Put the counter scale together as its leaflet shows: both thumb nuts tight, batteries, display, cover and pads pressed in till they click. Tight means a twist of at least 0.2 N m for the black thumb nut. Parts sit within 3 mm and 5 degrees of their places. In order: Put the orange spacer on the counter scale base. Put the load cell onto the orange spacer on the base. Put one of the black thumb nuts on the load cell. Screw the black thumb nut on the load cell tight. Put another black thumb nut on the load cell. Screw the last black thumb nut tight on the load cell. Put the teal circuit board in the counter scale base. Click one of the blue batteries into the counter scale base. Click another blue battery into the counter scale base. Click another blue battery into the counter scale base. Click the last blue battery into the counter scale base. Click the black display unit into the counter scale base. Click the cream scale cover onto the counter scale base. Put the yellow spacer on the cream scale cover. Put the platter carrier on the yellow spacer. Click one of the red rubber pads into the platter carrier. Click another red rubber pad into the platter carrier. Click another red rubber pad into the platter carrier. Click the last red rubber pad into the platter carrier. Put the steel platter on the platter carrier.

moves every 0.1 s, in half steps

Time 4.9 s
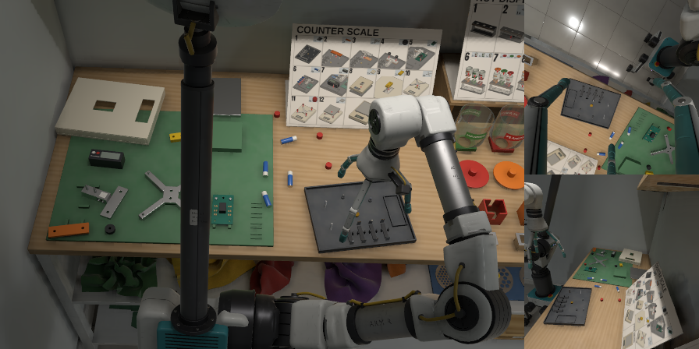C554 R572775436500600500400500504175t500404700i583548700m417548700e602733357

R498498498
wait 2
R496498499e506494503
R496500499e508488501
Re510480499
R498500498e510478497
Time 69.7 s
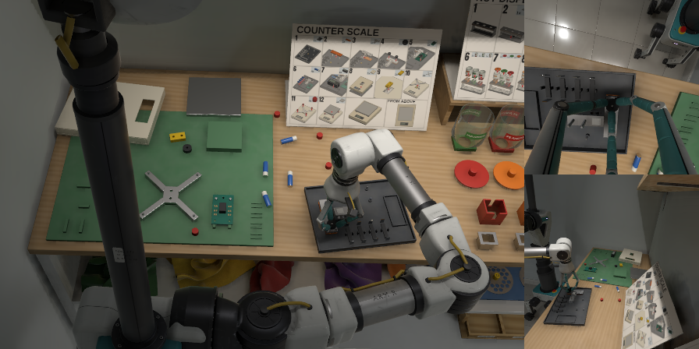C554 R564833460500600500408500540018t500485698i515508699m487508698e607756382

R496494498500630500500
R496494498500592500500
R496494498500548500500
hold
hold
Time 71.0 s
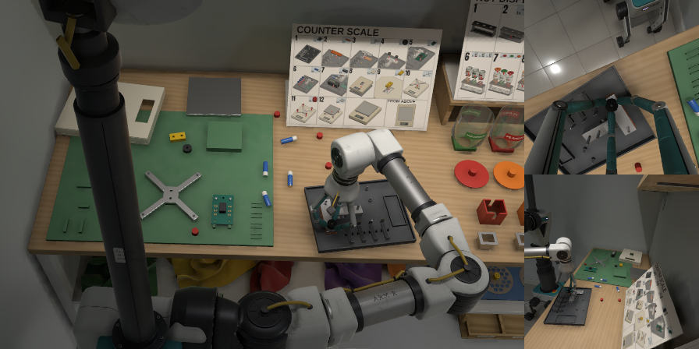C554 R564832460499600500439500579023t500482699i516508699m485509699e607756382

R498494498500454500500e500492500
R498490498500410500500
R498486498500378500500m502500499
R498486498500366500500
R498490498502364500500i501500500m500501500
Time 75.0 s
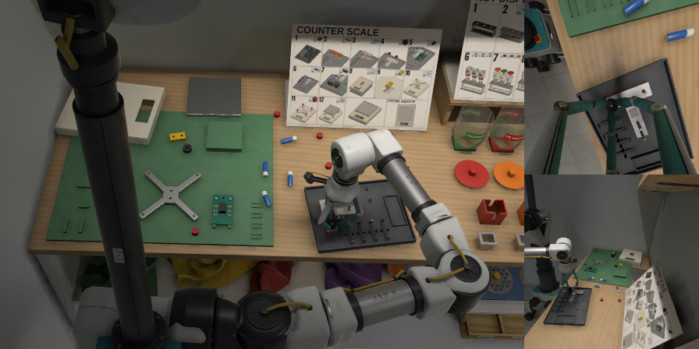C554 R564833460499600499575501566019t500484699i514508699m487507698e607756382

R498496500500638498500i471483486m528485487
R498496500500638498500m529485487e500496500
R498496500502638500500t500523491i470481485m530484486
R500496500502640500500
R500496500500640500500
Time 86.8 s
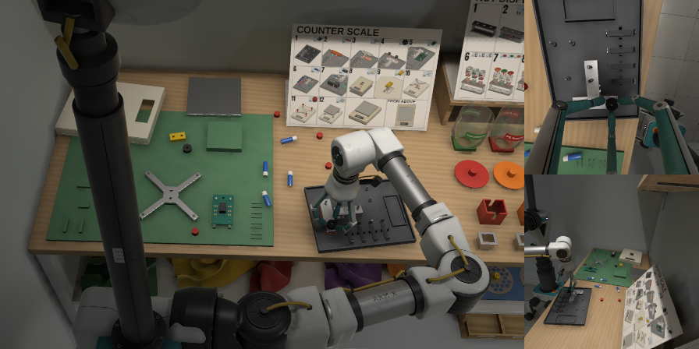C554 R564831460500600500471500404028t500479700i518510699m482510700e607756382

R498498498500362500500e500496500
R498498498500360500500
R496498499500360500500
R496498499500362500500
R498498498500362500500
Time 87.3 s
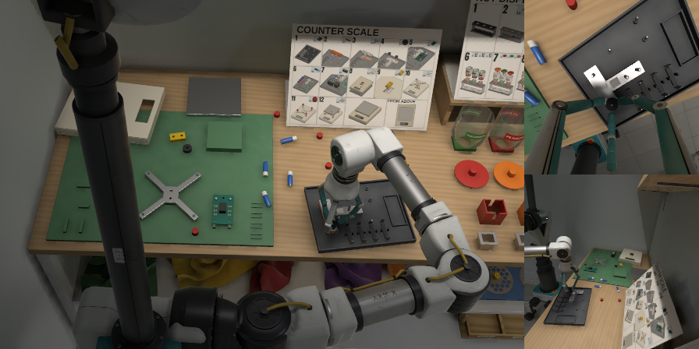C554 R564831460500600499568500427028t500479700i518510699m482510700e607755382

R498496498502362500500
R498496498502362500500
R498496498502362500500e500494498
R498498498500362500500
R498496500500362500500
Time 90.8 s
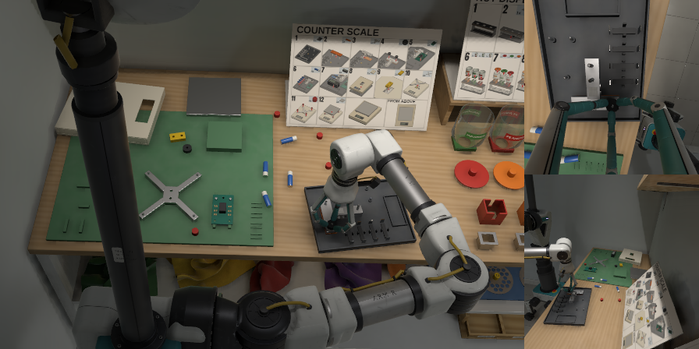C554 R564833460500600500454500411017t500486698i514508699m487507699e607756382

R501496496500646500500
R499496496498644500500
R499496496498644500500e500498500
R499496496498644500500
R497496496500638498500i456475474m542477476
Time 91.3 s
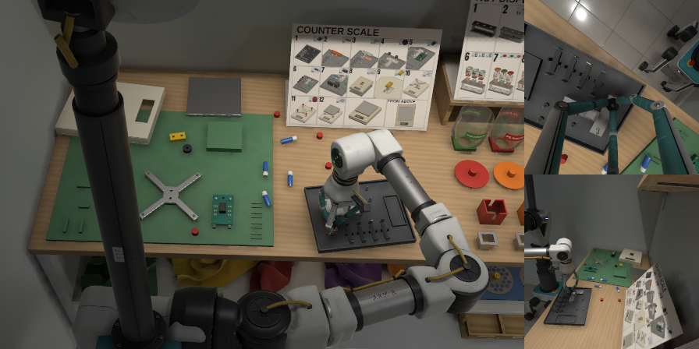C554 R564833461499600500400499499018t500486698i518505699m491510698e607756382

R497496494500598498500i454477473m540475476
Ri451480474m536473478
Rt500533486i450482474m533472478
Ri450483474m533471478
hold
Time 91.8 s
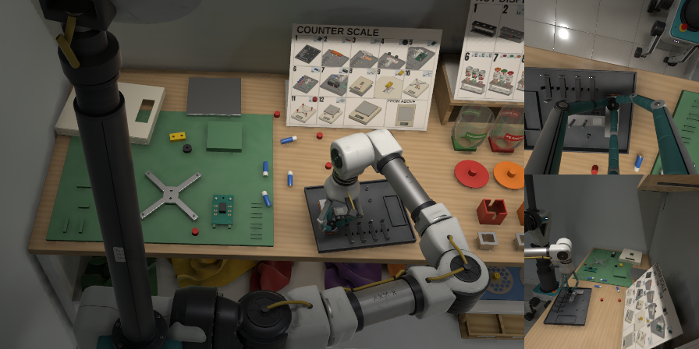C554 R564833461500600500405500531018t500486698i518505699m492510698e607756382

R495496493500504500500t501532486i450483474m533471478
R495496493500522500500
R495496493500544500500
R495496493500558500500t501533486i450483473
R495496493498564500500
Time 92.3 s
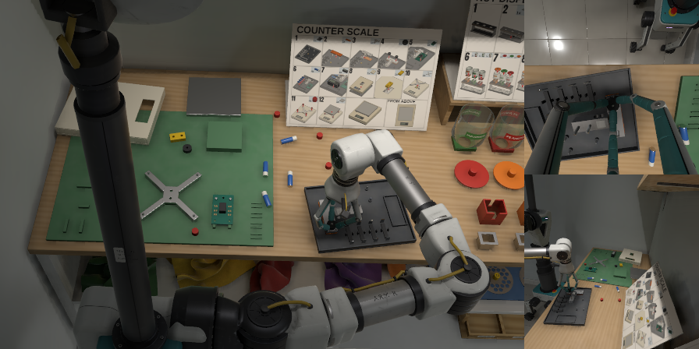C554 R565833460500600500416500554017t500486698i517506699m491509698e607756382

R495494495500566502500t501533486i449483473m535471477
R493494495500564502500
R493494495500544500500
R492496497500524500500t501533486i448484472m534469477
Rt501532486i448485472
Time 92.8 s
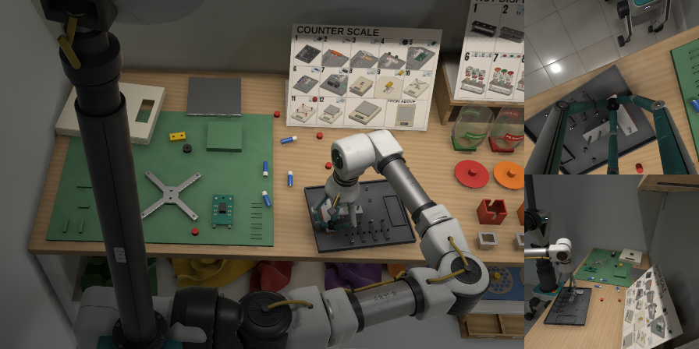C554 R565833460500600500439500579017t500486698i517506699m491509698e607757382

Rt501533486
Rt502533486i447485472
Rt501525490i462483481m528478484
Rt500509497i485496495m509491496
Rt500499500i500501500m499500500
Rt500499500i500501500m499500500
Rt500499500i501501500m499500500
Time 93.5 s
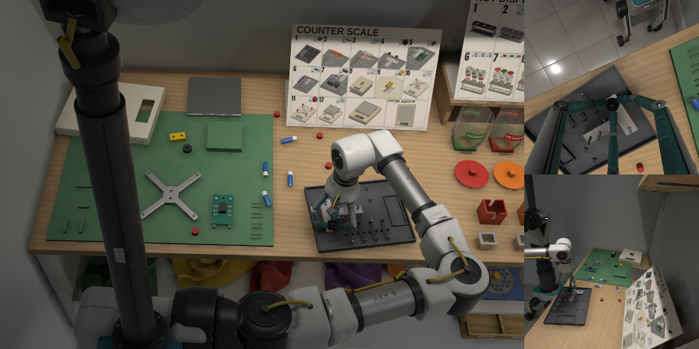C554 R565833460500600500440500580022t500483699i519506699m489511699e607757382

R494496497t500499500i501502500m499500500
Rt500500499
R496492498i500501500
R496486498i499499500m500500499
R498476498e500490500
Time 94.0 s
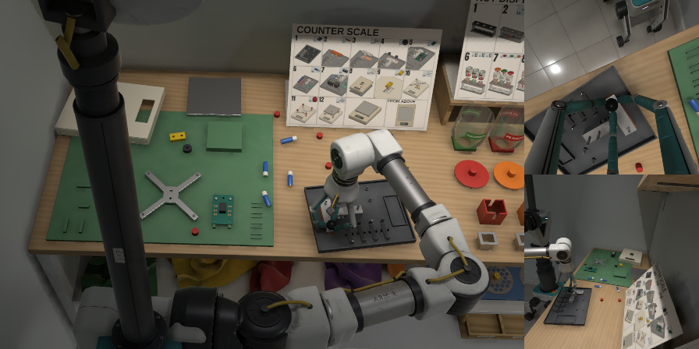C554 R564832460500600500440500580025t500482698i520508699m487511699e607757382

R498468498t500501500m501500499
R498462498t500500501i500501500m497501501
R498460498t500498501i500502500m496500501
R498464498i499503500m496500501
R498470500t500498501m497499500
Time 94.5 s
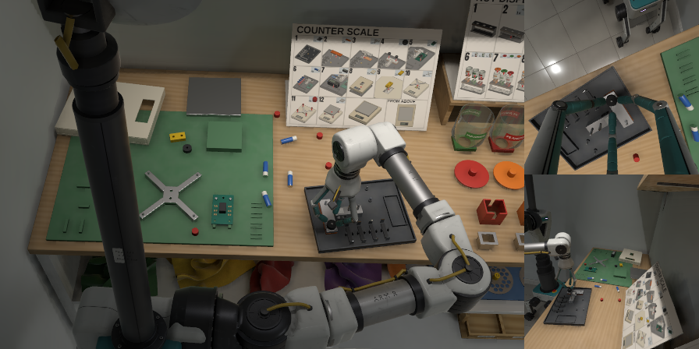C554 R564825460500600500440500580027t500481699i519509699m484511699e607754382

R498480498
hold
hold
hold
R496486501500496500500t500497500i502502500m498501500
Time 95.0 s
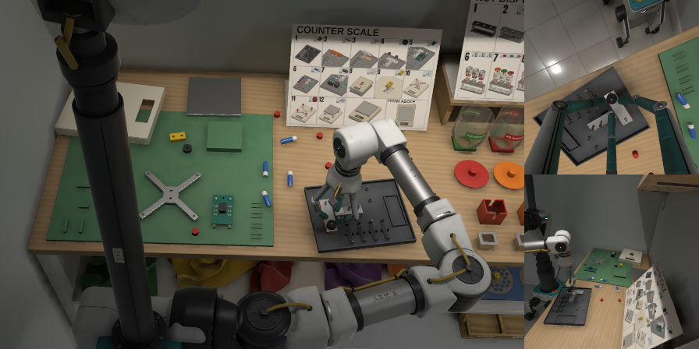C554 R564823460500600500440500580029t500479700i518510699m482510699e607754382

R492476503500492500500t500495500i504503500m496502500
R481476510500484500500
R470486514500476500500i502501500
R457494523500464500500
R448498532500454498500
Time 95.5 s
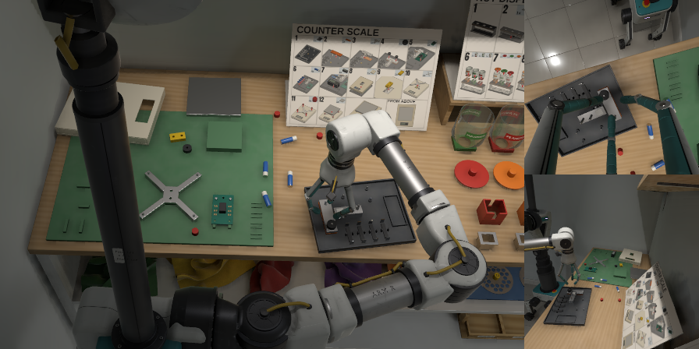C554 R560820462499600500429500571038t500475700i522513699m478512699e605754386

R435498538500442498500
R422498544500432500500e469500573
R411498553500420500500e459498584
R402496560500412500500
R393496563502404500500
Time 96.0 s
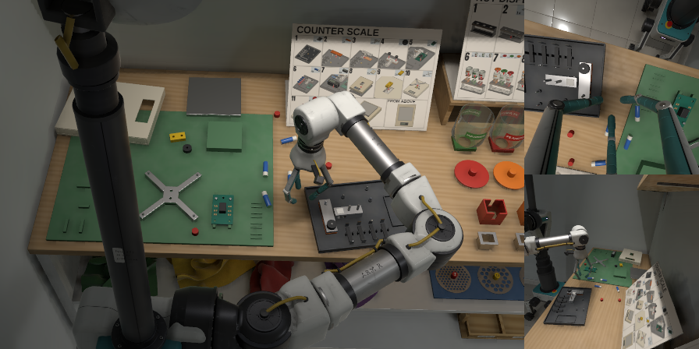C554 R541820474500600499402500518038t500475700i522513699m478512699e597754403

R389498564502400500500
R387498566502400500500
R386498568502400500500
R386496568502398500500
R387496566502398500500
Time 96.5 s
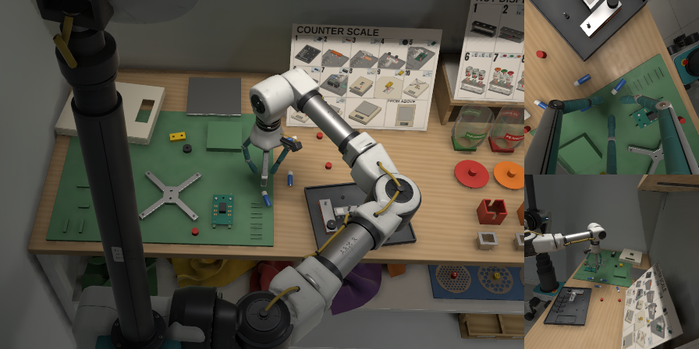C554 R517820489500600499416499445038t500475700i522513699m478512699e580755424

R389498566502398500500
R389498566502398500500
R389498566502398500500
R387496566502398500500
R389498566502400500500
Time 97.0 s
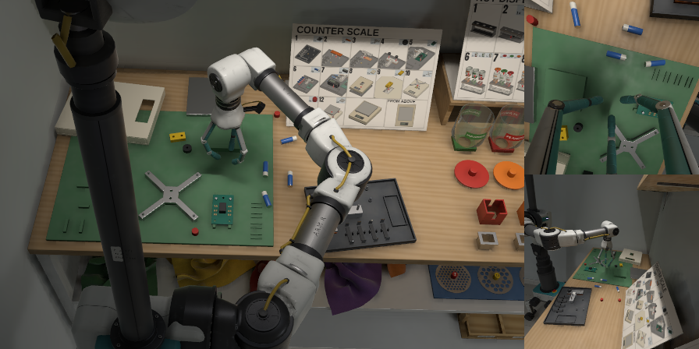C554 R492820504500600499478499402038t500475700i522513699m478512699e557754440

R391498565502402500500
R400498560502408500500
R409496553502416500500
R420496546504426501500
R430498540504438501500
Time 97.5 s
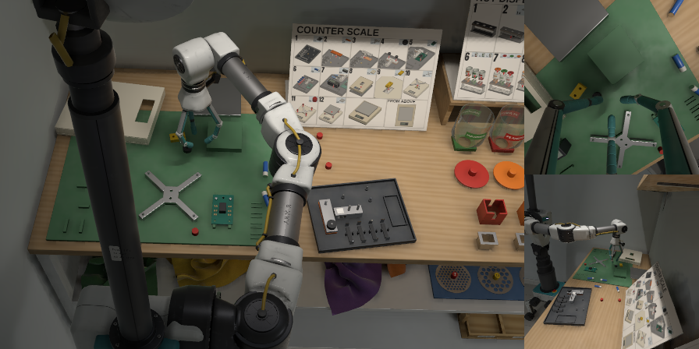C554 R473820516500600499537499407038t500475700i522513699m478512699e532752449

R446508531504450501500
R459520523502462500500
R474534515502474500500
R485538506
R494530501
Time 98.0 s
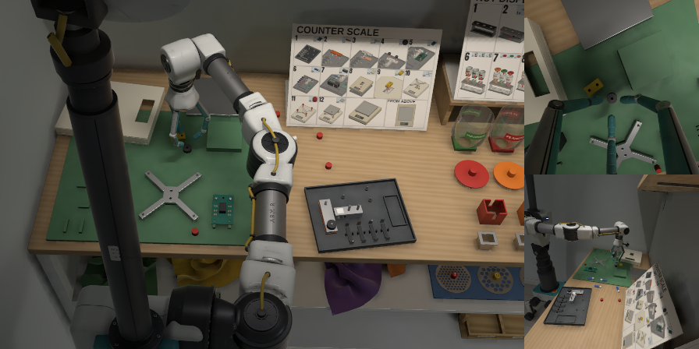C554 R465826521500600500561500421038t500475700i522513699m478512699e520754450

hold
hold
R498496498500500500500
hold
hold
R499514496
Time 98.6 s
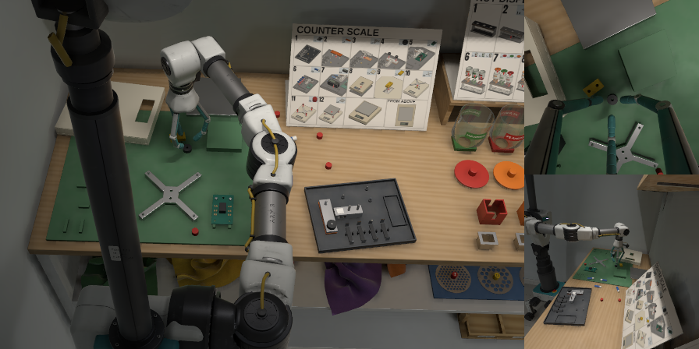C554 R465827521500600500561500421038t500475700i522513699m478512699e520755450

R501530494
R503542494
R502542496
R501536496
R499526496
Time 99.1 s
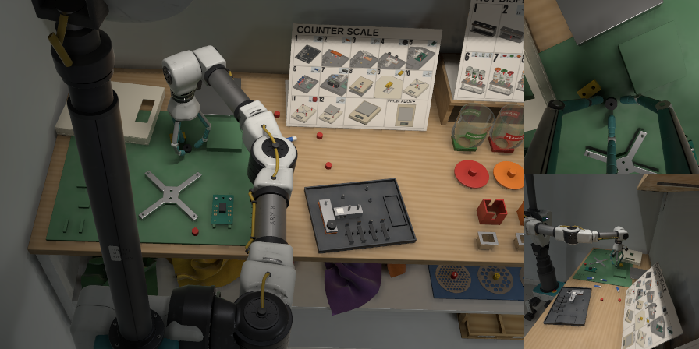C554 R465835521500600500561500421038t500475700i522513699m478512699e520759450

R498514498
hold
hold
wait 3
R499498496
R501498496
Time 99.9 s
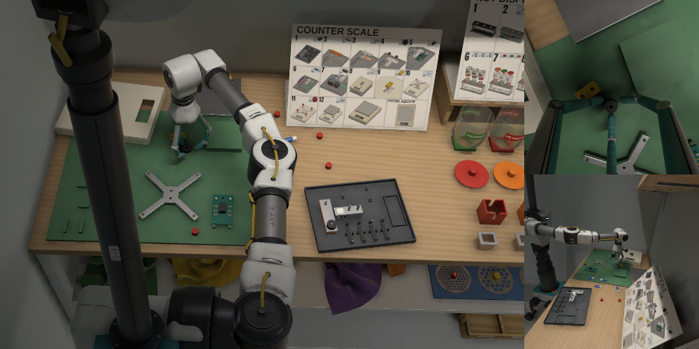C554 R465837521500600500561500421038t500475700i522513699m478512699e520760450

hold
hold
hold
Rt500503500i498498500m502499500
Rt500509500i493496500m507496500
Rt500502500i498499500m501500500
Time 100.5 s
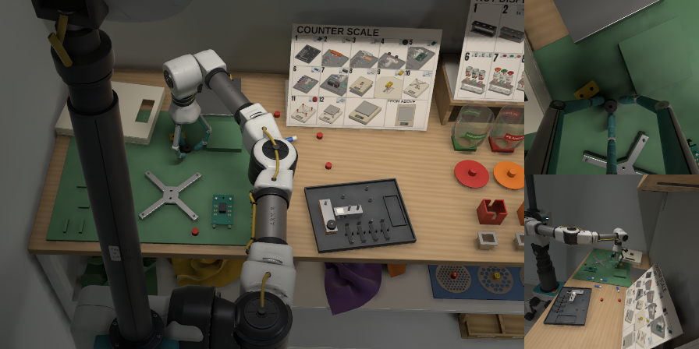C554 R466838521500600500561500421031t500479700i519511699m481511699e521760450

Rt500508497i490494497m510494497
Rt500503500i498499500m501499500
Rt500503501i497498501m502499501
Rt500505499i492495498m508496498
Rt500515494i479488491m521488491
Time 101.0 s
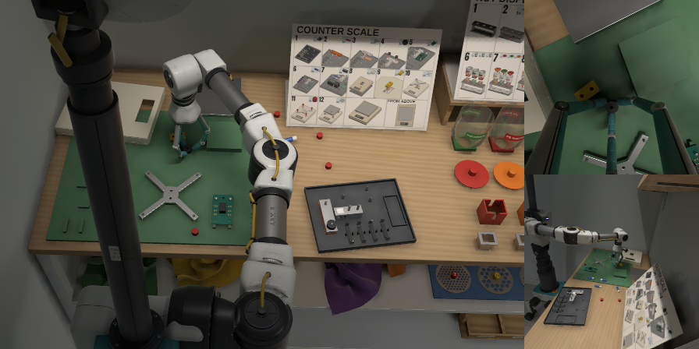C554 R466837521500600500561500421022t500483700i515509700m484509699e521760450

Rt500516493i478488490m522488490
R498490498i479489491m521488491
R498482498i478489491m521487491
R498470498
R499462496i478489490m522486490
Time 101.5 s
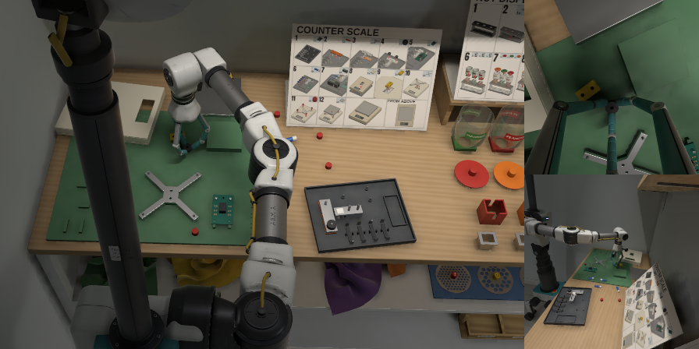C554 R466835521500600500561500421019t500485698i514507699m486509698e521759450

R498458498
R498458498
R498470498i478490491
hold
hold
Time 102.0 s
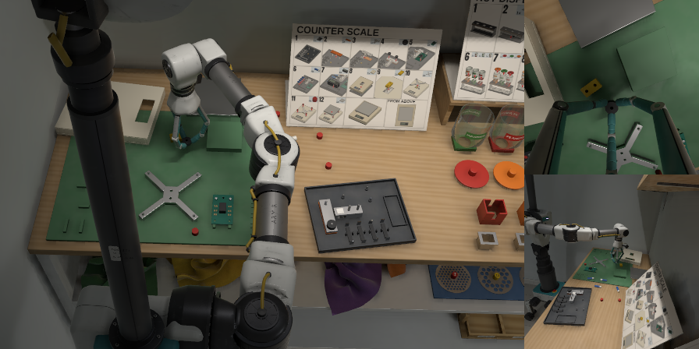C554 R466829521500600500561500421019t500485698i513507698m485508698e521756450

hold
R498476498
R501458496500498500500
R511448491500490500500
R524458485500482498500
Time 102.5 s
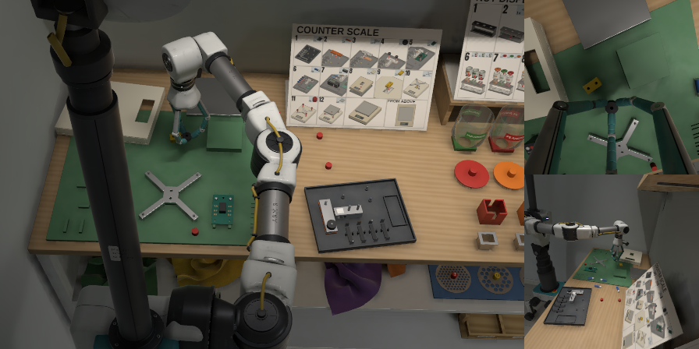C554 R467822520500600500564500423019t500485698i513507698m485508698e522753450

R541474477500470498500i478491491
R554486471500458500500
R573494463500446500500
R588498457498436500500
R603498449498426500500
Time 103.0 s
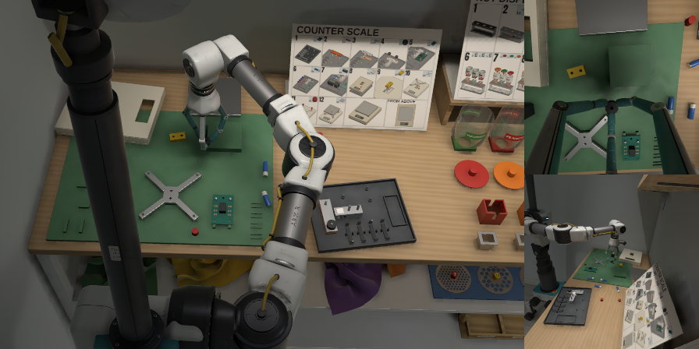C554 R482820513500600501587500451019t500485698i513508698m485508698e539752447

R614498442498416500500
R625496435498408500500t500516495i475489489m527486488
R634496432498402500500t500519493i472487487m530484486
R638496431498398500500t500521492i469485485m533482483
R640498431498396500500
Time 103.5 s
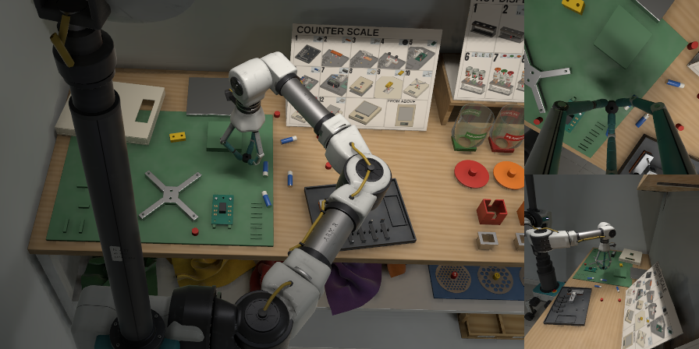C554 R510820500500600501598500520018t500485697i513508698m485508698e567753435

R640498431498396500500e610498413
R638498431498398498500
R633496434498400498500
R627496436498404498500
R616496442498412500500
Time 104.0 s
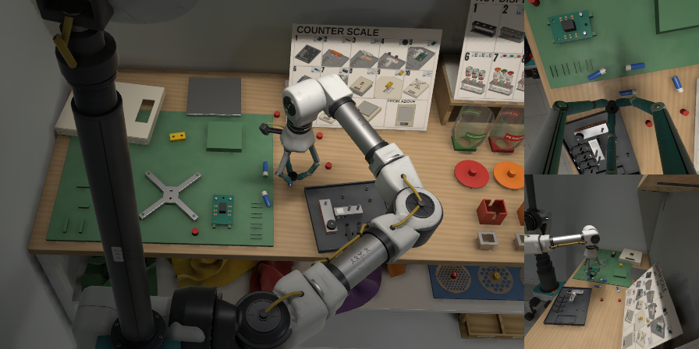C554 R537820487500600501563499578018t500485697i513508698m485508698e590753415

R604498447498422500500
R588498455498434500500i468486485m533482483
R576500461498444498500
R558514471498456498500
R541528477498466498500
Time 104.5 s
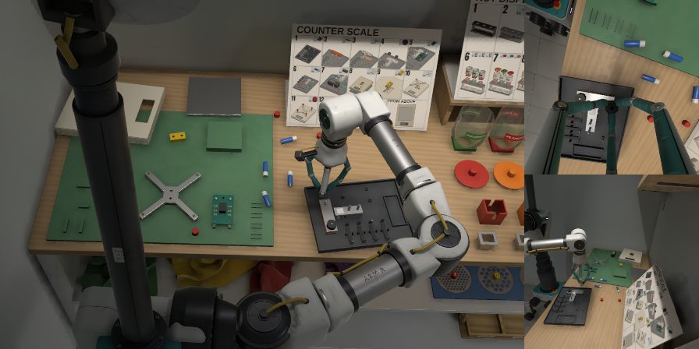C554 R558822478500600500516500599018t500485697i513508698m485508698e600753400

R524542487498480498500
R511544491500490500500
R502532496500496500500
hold
hold
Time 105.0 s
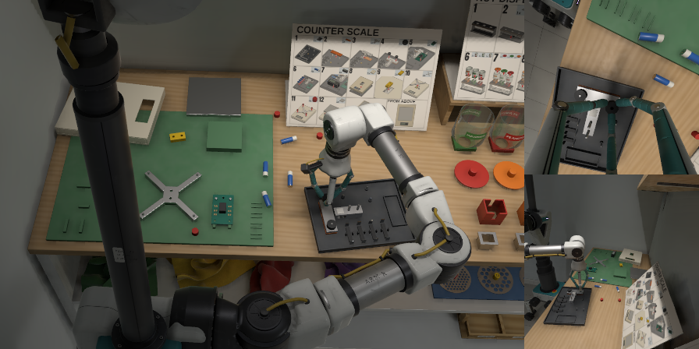C554 R561829476500600500509500600018t500485697i513508698m485508698e601756397

R498498498
hold
Rt499519493i467487484m534482482
R498500498
R498506500502500500500
R500510500m534483483
R500512498
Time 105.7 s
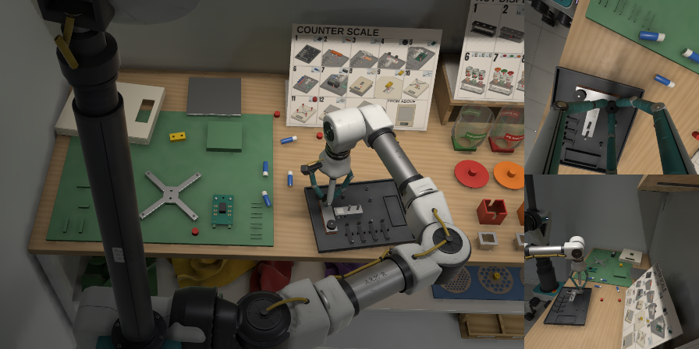C554 R561830477500600500509500600018t500485697i512508698m485508698e601756397

R498508498
hold
hold
hold
R498504498
R498512498500508500500
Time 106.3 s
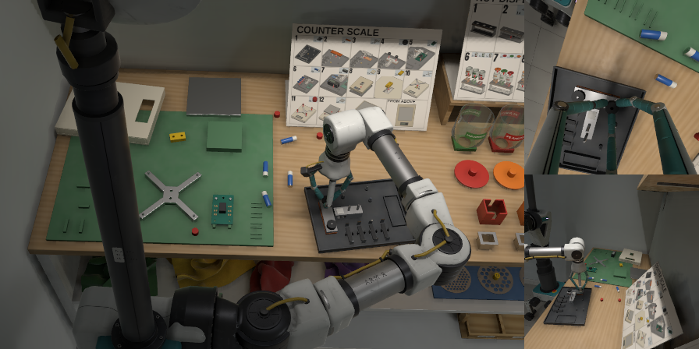C554 R561832477500600501509499600018t500485697i512508698m485509698e601757397

R498512500500548500500e500500500
R496506499500594500500e500498500
R498500500502626500500
R498500502500640500500
R498500502500642500500
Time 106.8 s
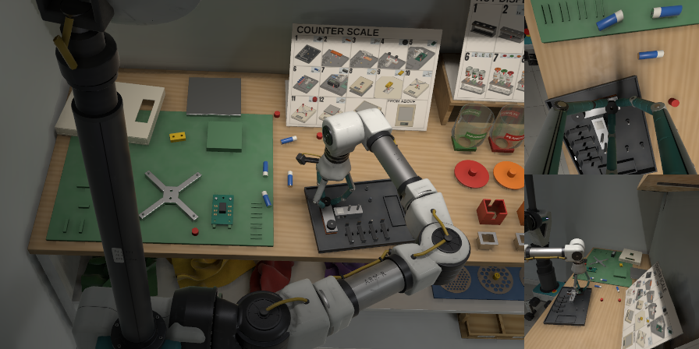C554 R561833477501600501567499574018t500485697i513508698m486509698e601756397

R498500502500644500500t499519494
R500500502502644500500e500500500
R500500502502644500500
R500500502502642500500
R502500502502642502500
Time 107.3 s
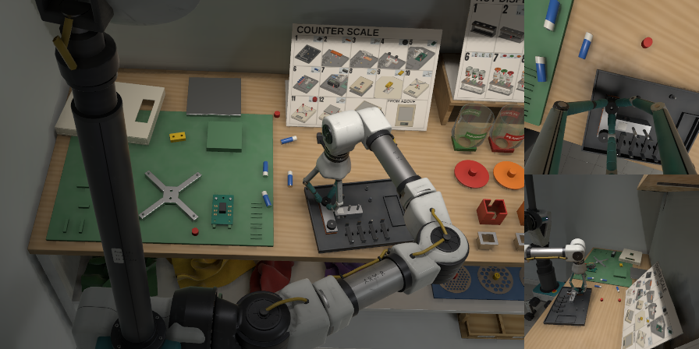C554 R561833477501600500599499487018t500485698i512508698m485509698e600757398

R502500500502644500500
R502500500502644500500
R502500500502644500500t499518494i468488486e500500500
R502500498502644500500
R502500498502644500500
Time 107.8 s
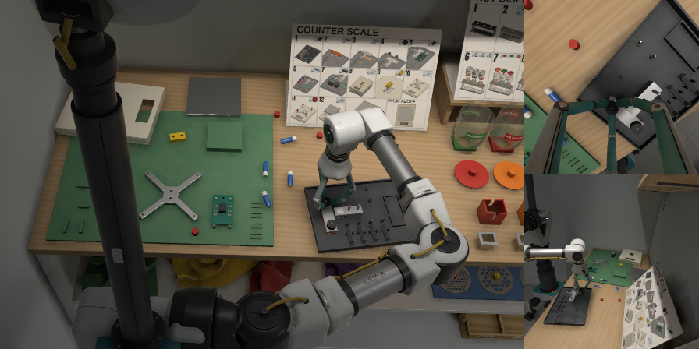C554 R561833478500600500526500403018t500486698i512509698m485509698e601757397

R502500498502644500500
R502500496502644500500
R501500496502644500500e503500494
R501500496502644500500
R501500496502642500500
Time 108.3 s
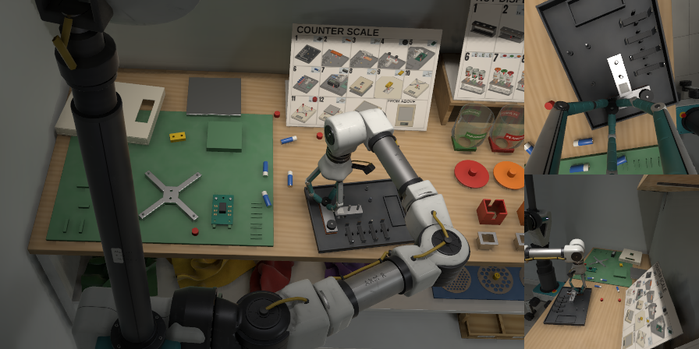C554 R562833477500600501428501431018t500486698i512509698m485510698e601757397

R499500496500642500500t499516494i468487485m535482482
R499500496500644500500
R499500496500644500500e500500500
R499500496502636500500
R498500498502596500500
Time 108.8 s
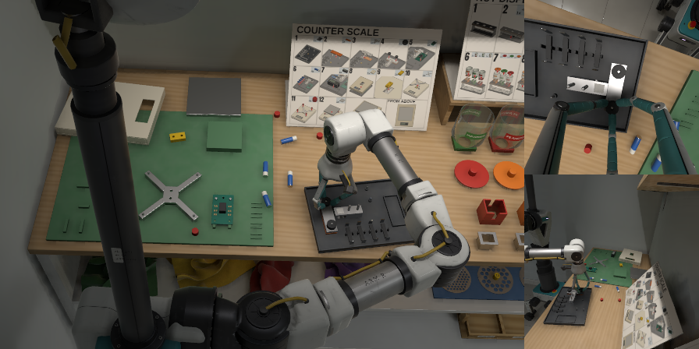C554 R562833477501600501404500529018t500486697i513508698m486510698e601758396

hold
R500500498500518500500
hold
hold
Rt499512496i475491490m526485488
Rt500504499i491497497m509495497
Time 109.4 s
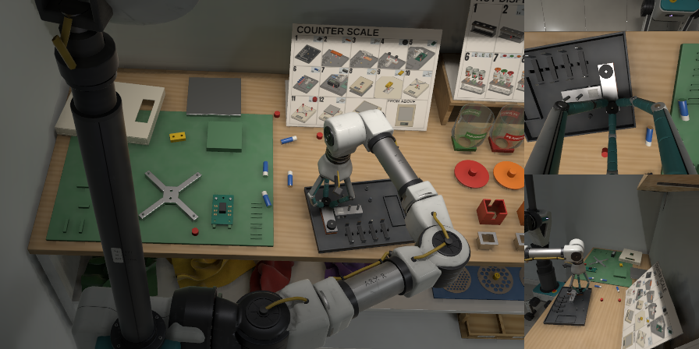C554 R561833476500600501413500550018t500486698i513508698m486510698e601758396

R500498498500492500500t500499500i501500500m499500500
R498490500500454500500t500499500i501500500m499500500
R498480504498410500500t500499500
R496476503498378500500m501500500
R496478501500366500500e497494506
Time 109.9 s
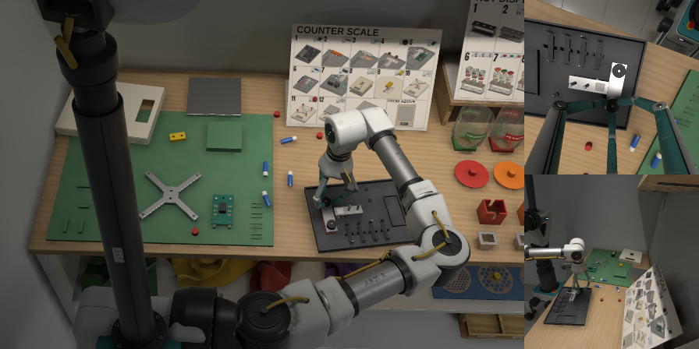C554 R562831477500600500400500509023t500484698i516510699m484511698e601758397

R496486498500362498500i498499500m501500500e500492500
R498494498500362498500t500499500i500501500m501499500e500496500
R498498498500362498500t500497501i502501501m499499501
R498498500500362500500t500496501i503501501m498500501
R498496498500362500500t500497501m498500501
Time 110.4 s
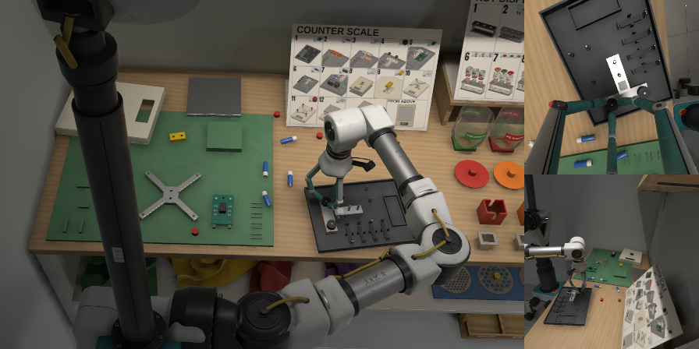C554 R561830477500600500441500419025t500481699i516510699m484510699e601757397

R498496498500362500500
R498498498500364500500m499500500e500496500
R498498498500364498500
R496498498500362498500
R496496498500362498500
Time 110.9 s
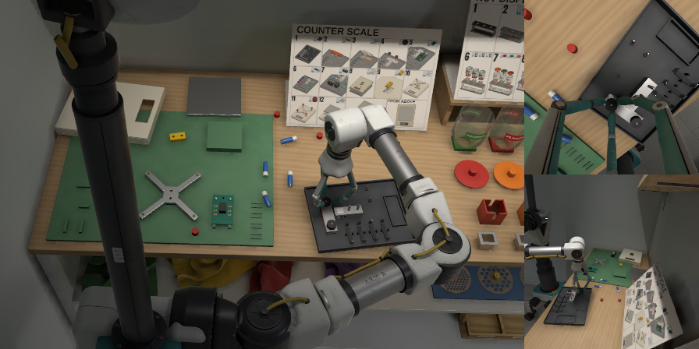C554 R561830477500600500539500408027t500480699i517510699m483510699e601756397

R498496498500362500500
R498496500500362500500
R498498498500362500500e502496496
R498498498500362500500
R498498498500362500500
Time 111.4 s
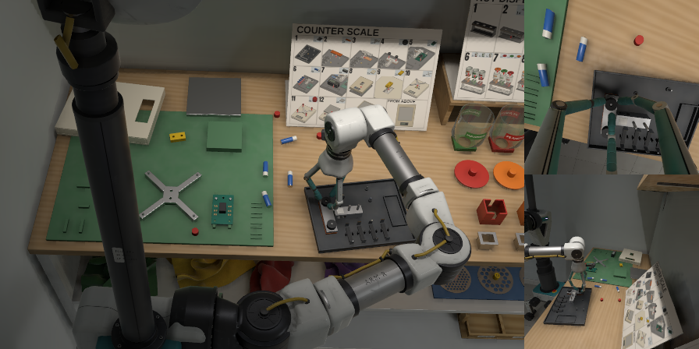C554 R561830477500600500599500487027t500480699i517510699m483510699e601756397

R498496498500364500500
R498496498500364498500
R498498498500362498500
R498500498500362498500
R498502498498362500500e500498500
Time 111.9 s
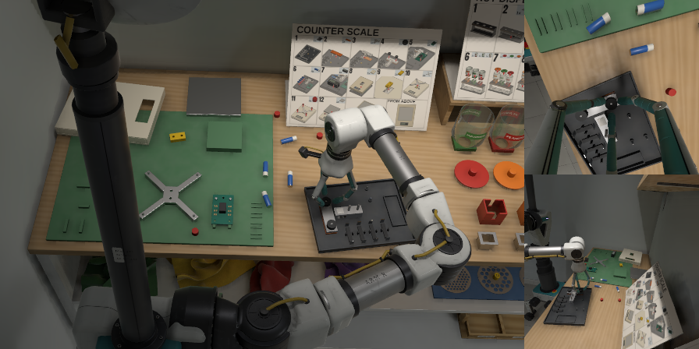C554 R561830477500600501569499572027t500480699i517510699m483510699e601756397

R498506500500362500500
R498508500500370500500
R496508498500408498500
R498502498
hold
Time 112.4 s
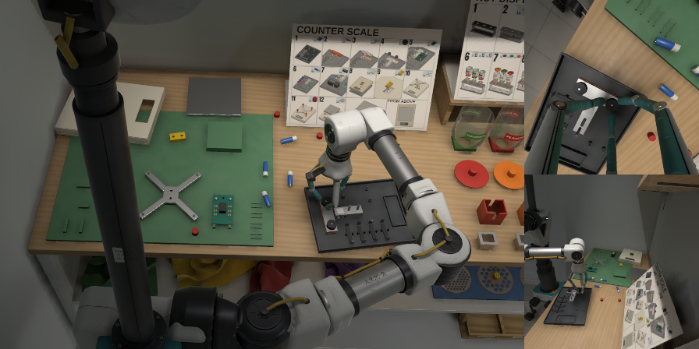C554 R561832477500600500488500599027t500480699i517510700m483510699e601756397

hold
R498498500500500500500
hold
R496498498500508500500t500502500i497498500m502499500
R498496498500546500500t500504500i496497500m504498500
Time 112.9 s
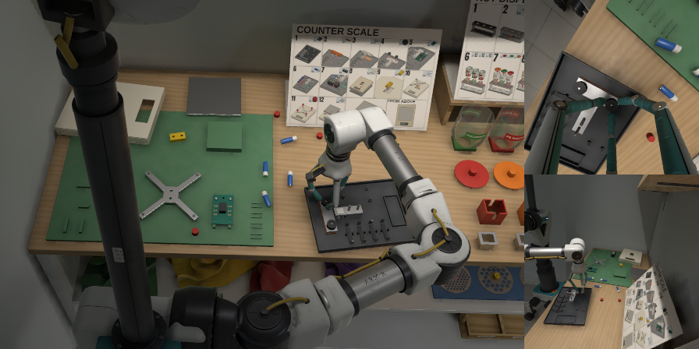C554 R561832477500600500487500599025t500481699i516510700m484510699e601756397

R498496498500590500500i496497500m504498500
R498498498500622500500t500499500i498499499m500499500e500500500
R498498498502634500500t500509496i485493494m511492495
R498498498502638500500t500517494i477489490m520487491
R498496498502638500500t500519493i474488489m523486489
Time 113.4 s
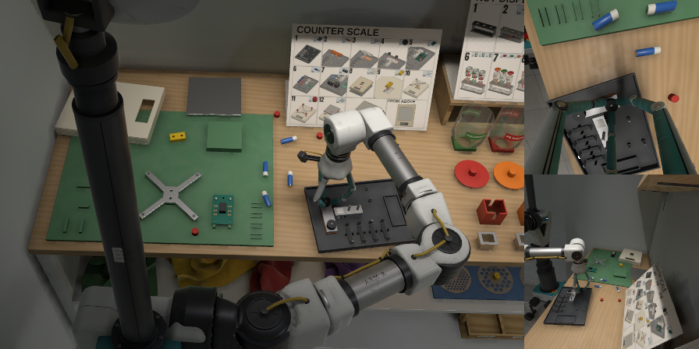C554 R561832477500600500571499571019t500483698i515507699m487507698e601757397

R498496500502638502500t500522492i471486487m526485488
R498496500500638502500e500498500
R498496500500638500500t500525490i468483484m531484485
R498496500500638500500t500528489i464480482m535482483
R498496500502638500500t500530488i461478479m539480480
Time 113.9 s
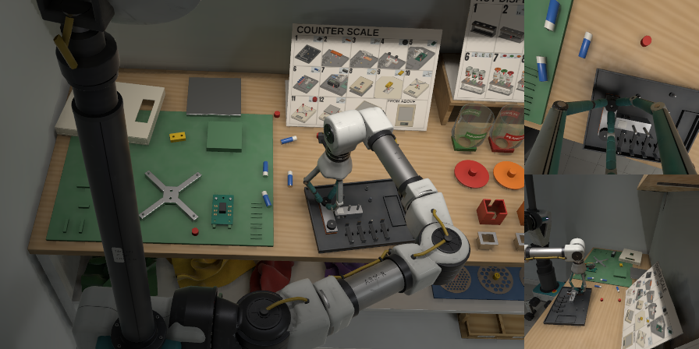C554 R561833477500600500597500475018t500485698i513508699m486506698e601757397

R500496500502640500500t500530487m539480479
R500496500500640500500
R500494500500638500500t500529488m539481480e500500500
R500494500500638500500
R502494500502638500500i461476478m540481479
